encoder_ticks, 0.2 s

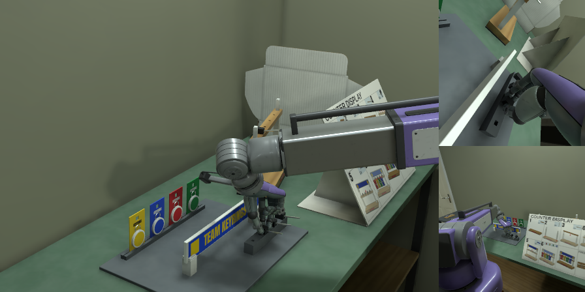R joints -29 79 192 -29 -105 114, 611 206 50, -17 0 -98, 0 -100 0, 10, tips 15 35 122, 24 61 122, 7 59 123, -8 29 70, -16 30 61. Torso joints 694. Base. Camera 79 1247 697, 50 -79 -36, -84 -54 2
1723,2952,192,1723,854,3346,10,15,35,122,24,61,122,7,59,123,-8,29,70,-16,30,61,694,0,0,2048

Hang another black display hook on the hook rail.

1724,2969,189,1720,839,3337,0,16,44,119,23,58,122,6,55,121,-8,28,67,-16,30,60,694,0,0,2048
